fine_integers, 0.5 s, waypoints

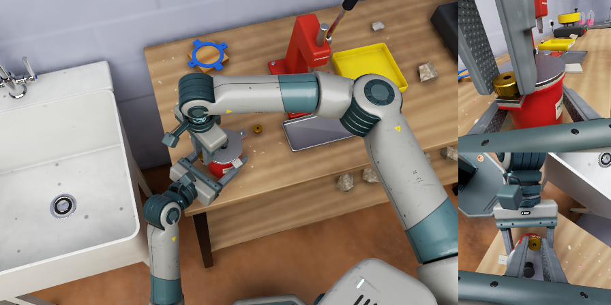R 530 183 126, 0 0 -100, 82 57 0, 24. L 577 116 43, 69 -67 -25, -70 -72 0, 89. Base. Camera 75 168 1055, 44 -5 -90, -9 -100 1
53013,18253,12613,-14551,-27838,0,2449,57691,11570,4287,20181,-8192,15560,8876,0,0,0

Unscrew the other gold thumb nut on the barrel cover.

53036,18186,12536,4452,-31138,82,9,57676,11579,4289,20229,-8181,15513,7883,-2,6,0
